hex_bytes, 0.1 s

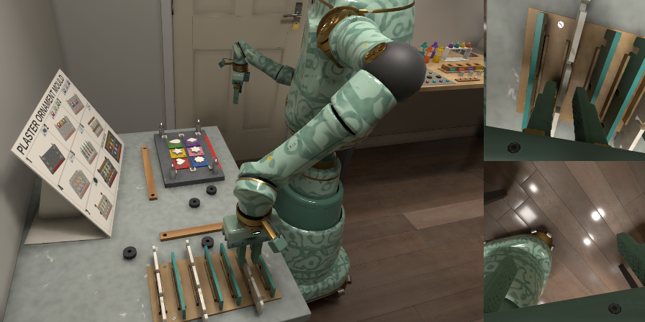R 39 688 1489, 0 100 0, 13 0 99, 110. L 65 614 505, 1 100 0, -95 1 -30, 20. Base. Camera 679, 5 58 82, 100 -8 0

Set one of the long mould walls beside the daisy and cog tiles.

800800800800800800000800800800800800800D1A800800800
